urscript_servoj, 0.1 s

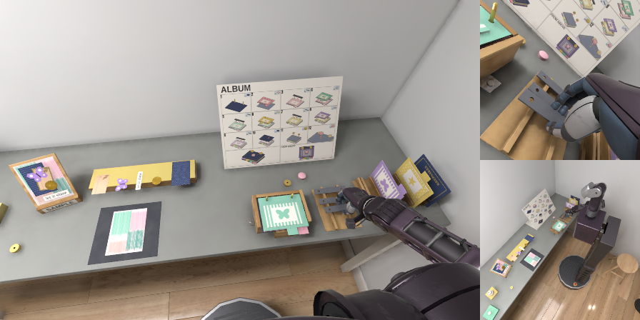R joints -25 57 -9 94 26 -25 37, 350 -409 891, 5 -1 -100, 99 -12 5, 17, tips 12 25 104, 20 54 105, 5 55 105, -8 34 51, -18 33 46. Torso joints 864. Base. Camera 120 -22 1576, 57 -14 -81, -24 -97 0
servoj([-0.4290, 0.9983, -0.1508, 1.6426, 0.4609, -0.4288, 0.6431])
rq_move(203)
set_thumb([0.012, 0.025, 0.104])
set_index([0.020, 0.054, 0.105])
set_middle([0.005, 0.055, 0.105])
set_ring([-0.008, 0.034, 0.051])
set_little([-0.018, 0.033, 0.046])
set_torso([0.864])
set_base([0.000, 0.000, 0.0000])

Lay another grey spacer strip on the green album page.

servoj([-0.4593, 1.0316, -0.0855, 1.7849, 0.4562, -0.5537, 0.6903])
rq_move(249)
set_thumb([0.013, 0.031, 0.103])
set_index([0.019, 0.051, 0.105])
set_middle([0.005, 0.053, 0.105])
set_ring([-0.009, 0.034, 0.050])
set_little([-0.018, 0.034, 0.045])
